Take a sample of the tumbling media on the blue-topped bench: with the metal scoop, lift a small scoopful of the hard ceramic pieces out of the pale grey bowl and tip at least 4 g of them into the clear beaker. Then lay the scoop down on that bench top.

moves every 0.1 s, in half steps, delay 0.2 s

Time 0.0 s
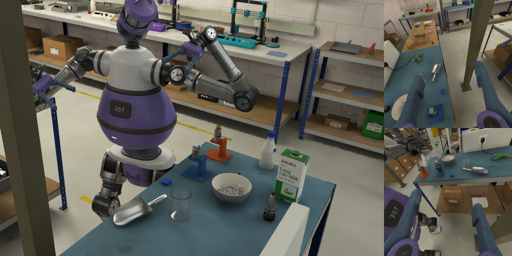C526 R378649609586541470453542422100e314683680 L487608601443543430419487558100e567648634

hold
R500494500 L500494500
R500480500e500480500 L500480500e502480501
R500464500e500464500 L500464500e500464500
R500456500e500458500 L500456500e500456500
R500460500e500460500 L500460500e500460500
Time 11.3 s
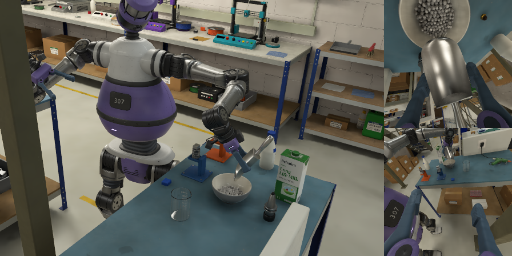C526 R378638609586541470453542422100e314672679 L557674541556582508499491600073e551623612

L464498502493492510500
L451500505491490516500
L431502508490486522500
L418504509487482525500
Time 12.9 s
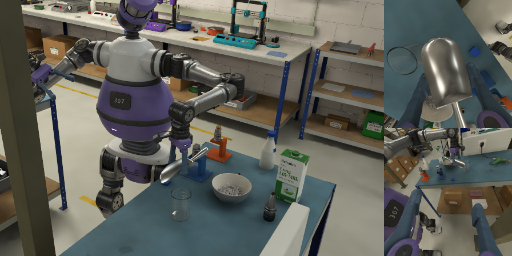C526 R378638609586541470453542422100e314672680 L493685542495600498447499585073e546626607

L425534447497472525500e455518471
L427534440498470523500e447518471
L433534436500470522500e440524468
L440534436501472520500e436530470
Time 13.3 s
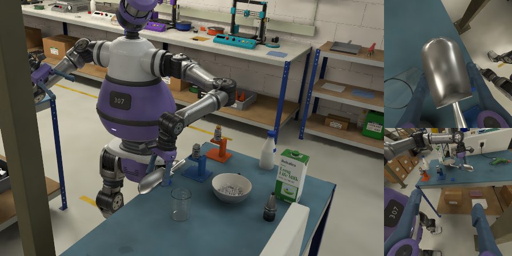C526 R378638609586541470453542422100e314672680 L475692533477597493431489571073e536630600

L451528441500478517500e443526480
L461520451500482514500
L475514466499486509500
L486510478499490504500
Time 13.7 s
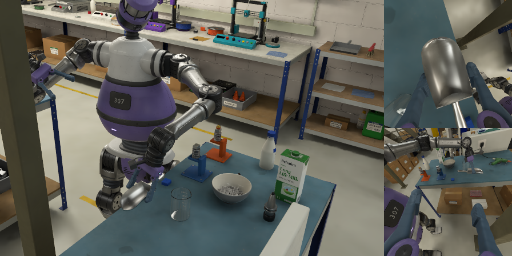C526 R378638608586541470453542422100e314672680 L461700520464593489420476555073e523636594

L495504489
hold
L501498498
hold
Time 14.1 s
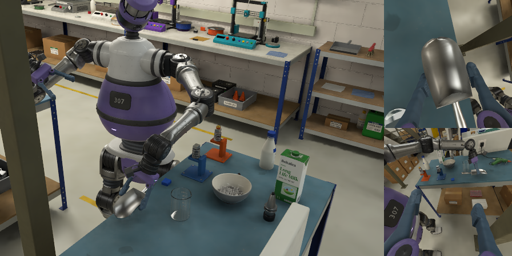C526 R378638608586541470453542422100e314672680 L457702515461591486417472549073e517638592

hold
L500506500
L500514500500500503500
L499524502
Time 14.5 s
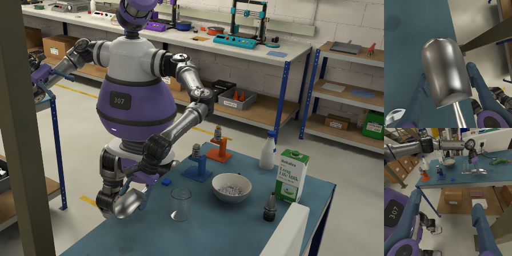C526 R378638609586541470453542422100e314672680 L457702514461591486417472549073e516638592

L500528503
L502526501
L500520500
L499514502500500503500
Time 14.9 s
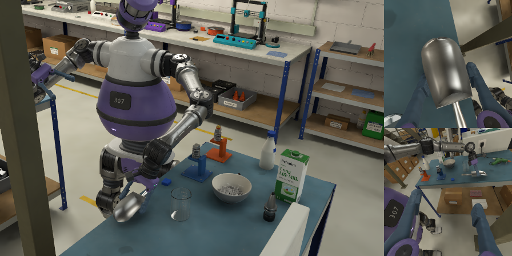C526 R378638609586541470453542422100e314672680 L457708515460590486418471549073e515642592

L500508500500500503515
hold
hold
hold
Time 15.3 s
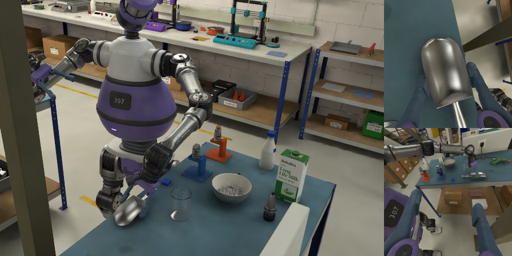C526 R378638609586541470453542422100e314672680 L458710515459590486418470549073e515643592

hold
hold
L499500502498500499508
L499498502496498499500
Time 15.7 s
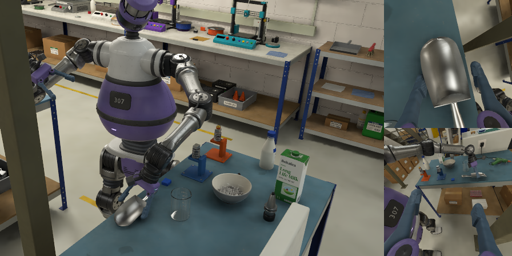C526 R378638609586541470453542422100e314672680 L458710515459590486418470549088e515643592

L502496501491496503500
L506494502484494506500
L507494505477494508500
L507494505472492509500
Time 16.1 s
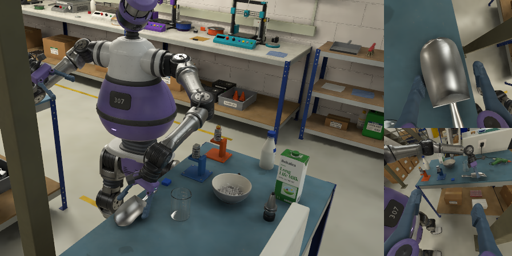C526 R378638609586541470454542422100e314672680 L457710515458589482418471549096e518643593

L507494507470490511500
L507494507469492513500
L507496505469492510500
L505500506472492509500
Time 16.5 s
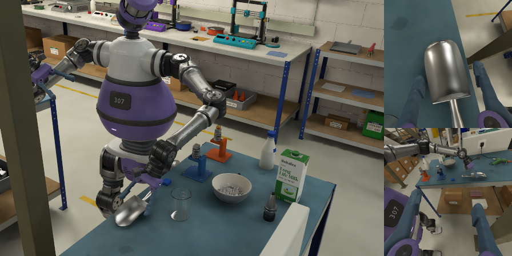C526 R378638609586541470454542422100e314672680 L459709516455581462416476549096e531642598

L504500508476492510500
L504502505480494508500
L503500502487496505500
hold
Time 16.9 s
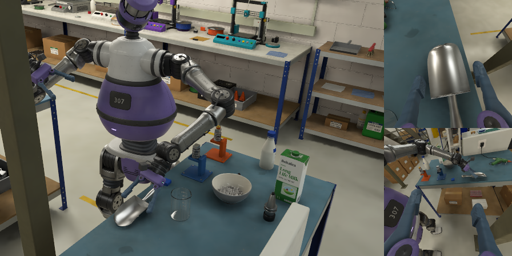C526 R378638609586541470454542422100e314672680 L460708518452565442415480548096e539644604

L500500500497500500500
hold
hold
L502506497500500500496
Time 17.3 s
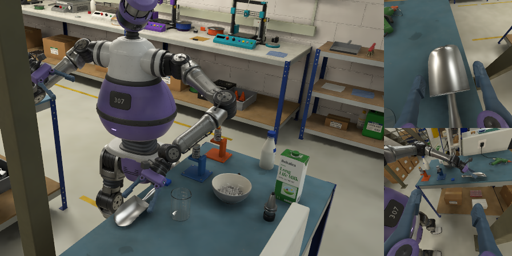C526 R378638609586541470453542422100e314672680 L461708518451562438414481548096e540645605

L502512497500500500460
L501512498500500500460
L501506498500500500460
L502506501501500498490
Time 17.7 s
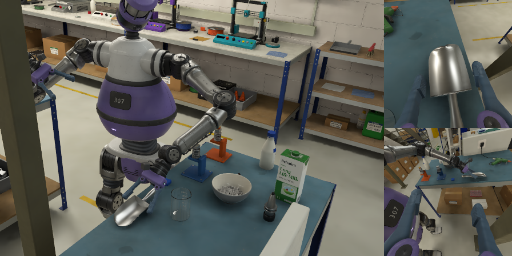C526 R378638609586541470453542422100e314672680 L461709518451561438415481548084e540646605

L500506500501502498490
L500506500500500500490
L500506500500500500500
hold
